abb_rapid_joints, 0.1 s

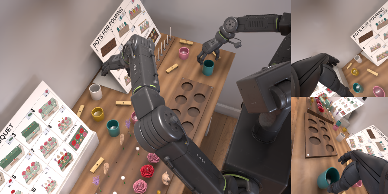R joints 52 113 -76 106 137 -45 -70, 330 -495 889, 0 1 -100, 76 64 0, 67, tips 13 0 105, 20 79 105, 5 79 105, -8 33 55, -18 33 50. L joints 133 -2 -116 71 105 -68 69, 562 -87 1133, 0 0 -100, -100 0 0, 81, tips 13 10 103, 18 -89 104, 3 -90 105, -11 -90 102, -24 -88 86. Torso joints 659. Base. Camera 148 532 1993, 27 -53 -81, -91 -41 -4
T_ROB_R: MoveAbsJ [51.6,113.0,-75.7,105.9,137.2,-45.4,-70.1], vmax, fine, tool0;
T_ROB_R: g_MoveTo 66.8;
T_ROB_R: Set_thumb [12.7,-0.3,104.5];
T_ROB_R: Set_index [19.6,78.8,105.4];
T_ROB_R: Set_middle [5.2,79.4,105.3];
T_ROB_R: Set_ring [-8.4,33.5,55.0];
T_ROB_R: Set_little [-18.0,32.8,50.0];
T_ROB_L: MoveAbsJ [132.9,-2.2,-115.6,71.0,104.9,-67.9,68.9], vmax, fine, tool0;
T_ROB_L: g_MoveTo 80.6;
T_ROB_L: Set_thumb [12.7,10.3,103.3];
T_ROB_L: Set_index [17.7,-89.1,104.2];
T_ROB_L: Set_middle [3.3,-89.6,105.2];
T_ROB_L: Set_ring [-10.5,-90.1,102.1];
T_ROB_L: Set_little [-23.7,-87.9,85.7];
Set_torso [659.1];
Set_base [0.0,0.0,0.0];

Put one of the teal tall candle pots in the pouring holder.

T_ROB_R: MoveAbsJ [51.8,112.5,-77.3,104.6,137.5,-45.0,-71.9], vmax, fine, tool0;
T_ROB_R: g_MoveTo 67.1;
T_ROB_R: Set_thumb [12.3,-0.6,104.4];
T_ROB_R: Set_index [19.6,79.0,105.4];
T_ROB_R: Set_middle [5.2,79.6,105.3];
T_ROB_R: Set_ring [-8.5,33.5,55.3];
T_ROB_R: Set_little [-17.7,32.9,50.2];
T_ROB_L: MoveAbsJ [133.0,-2.1,-115.6,71.1,104.9,-67.9,69.0], vmax, fine, tool0;
